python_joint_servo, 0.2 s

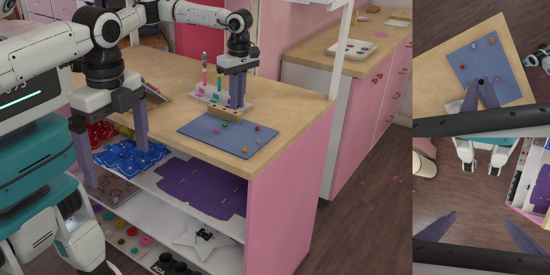R joints 113 7 -87 92 -67 94 -93, 371 37 235, 0 0 -100, 0 100 0, 128. L joints 49 101 -51 94 -83 88 -26, 324 589 111, 0 0 -100, -37 -93 0, 14. Torso joints 377. Base. Camera 853 -380 665, -47 71 -52, 84 55 -1
right.servo_j([1.970, 0.126, -1.522, 1.614, -1.169, 1.648, -1.628])
right.gripper.move(0.128)
left.servo_j([0.860, 1.758, -0.899, 1.644, -1.447, 1.530, -0.457])
left.gripper.move(0.014)
torso.move(0.377)
base.move(0.000, 0.000, 0.000)

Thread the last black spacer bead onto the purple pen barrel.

right.servo_j([1.969, 0.126, -1.522, 1.615, -1.170, 1.647, -1.627])
left.servo_j([0.897, 1.811, -0.908, 1.555, -1.417, 1.575, -0.735])
left.gripper.move(0.010)
